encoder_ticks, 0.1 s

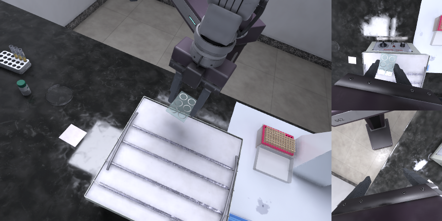R joints -33 26 75 0 79 33, 405 35 1147, 0 0 -100, 0 100 0, 110. L joints 41 36 64 1 77 -7, 414 488 1121, 5 2 -100, -56 83 -1, 49. Torso joints 716. Camera 633 707 1511, -36 -45 -82, -90 39 18
1677,2345,2900,2048,2947,2419,110,2512,2461,2771,2059,2926,1968,49,716

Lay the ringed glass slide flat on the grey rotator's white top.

1677,2346,2899,2048,2948,2419,110,2584,2494,2739,2050,2927,1983,39,716
